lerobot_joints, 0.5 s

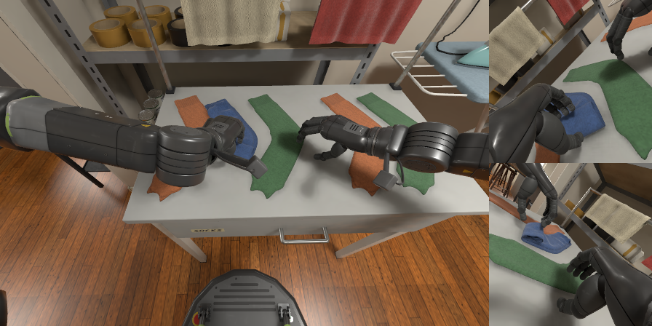R joints 132 68 -141 124 -117 3 -154, 474 -173 863, 29 35 -89, 58 68 45, 47, tips 15 16 125, 21 78 125, 4 78 125, -12 78 122, -28 80 110. L joints 107 33 -101 132 37 -78 92, 457 24 878, 25 -7 -96, -92 30 -27, 40, tips 15 -20 124, 21 -74 125, 4 -74 126, -13 -74 121, -28 -76 109. Torso joints 182. Base. Head 0 46. Camera 153 -1 1252, 57 0 -82, 0 -100 0
{"right_j1.pos": 131.9, "right_j2.pos": 68.5, "right_j3.pos": -141.2, "right_j4.pos": 124.3, "right_j5.pos": -116.9, "right_j6.pos": 3.1, "right_j7.pos": -154.4, "right_grip.pos": 49, "right_thumb_x.pos": 14.7, "right_thumb_y.pos": 15.8, "right_thumb_z.pos": 124.5, "right_index_x.pos": 20.9, "right_index_y.pos": 78.1, "right_index_z.pos": 124.9, "right_middle_x.pos": 3.6, "right_middle_y.pos": 78.3, "right_middle_z.pos": 125.3, "right_ring_x.pos": -12.3, "right_ring_y.pos": 78.4, "right_ring_z.pos": 121.5, "right_little_x.pos": -28.1, "right_little_y.pos": 80.1, "right_little_z.pos": 109.7, "left_j1.pos": 107.2, "left_j2.pos": 32.5, "left_j3.pos": -100.9, "left_j4.pos": 132.1, "left_j5.pos": 36.9, "left_j6.pos": -77.6, "left_j7.pos": 91.9, "left_grip.pos": 41, "left_thumb_x.pos": 15.1, "left_thumb_y.pos": -19.6, "left_thumb_z.pos": 124.3, "left_index_x.pos": 21.2, "left_index_y.pos": -74.0, "left_index_z.pos": 125.1, "left_middle_x.pos": 4.2, "left_middle_y.pos": -74.2, "left_middle_z.pos": 125.7, "left_ring_x.pos": -12.8, "left_ring_y.pos": -74.3, "left_ring_z.pos": 121.2, "left_little_x.pos": -27.8, "left_little_y.pos": -76.1, "left_little_z.pos": 109.2, "t1.pos": 182.0, "forward.pos": 0.0, "left.pos": 0.0, "turn_left.pos": 0.0, "pan.pos": -0.1, "tilt.pos": 45.7}

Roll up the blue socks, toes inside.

{"right_j1.pos": 132.1, "right_j2.pos": 68.5, "right_j3.pos": -141.3, "right_j4.pos": 124.4, "right_j5.pos": -116.8, "right_j6.pos": 3.1, "right_j7.pos": -154.4, "right_grip.pos": 49, "right_thumb_x.pos": 14.6, "right_thumb_y.pos": 15.5, "right_thumb_z.pos": 124.3, "right_index_x.pos": 20.8, "right_index_y.pos": 78.9, "right_index_z.pos": 125.4, "right_middle_x.pos": 3.6, "right_middle_y.pos": 78.4, "right_middle_z.pos": 125.3, "right_ring_x.pos": -12.2, "right_ring_y.pos": 77.9, "right_ring_z.pos": 121.5, "right_little_x.pos": -28.0, "right_little_y.pos": 80.2, "right_little_z.pos": 109.7, "left_j1.pos": 103.3, "left_j2.pos": 32.1, "left_j3.pos": -104.2, "left_j4.pos": 131.8, "left_j5.pos": 29.5, "left_j6.pos": -77.0, "left_j7.pos": 94.3, "left_grip.pos": 41, "left_thumb_x.pos": 15.2, "left_thumb_y.pos": -19.4, "left_thumb_z.pos": 124.3, "left_index_x.pos": 21.1, "left_index_y.pos": -74.1, "left_index_z.pos": 125.1, "left_middle_x.pos": 4.1, "left_middle_y.pos": -73.7, "left_middle_z.pos": 125.1, "left_ring_x.pos": -12.8, "left_ring_y.pos": -74.4, "left_ring_z.pos": 121.2, "left_little_x.pos": -27.7, "left_little_y.pos": -76.3, "left_little_z.pos": 109.1, "t1.pos": 181.7, "forward.pos": 0.2, "left.pos": 0.0, "turn_left.pos": 0.0, "pan.pos": -0.1, "tilt.pos": 45.7}
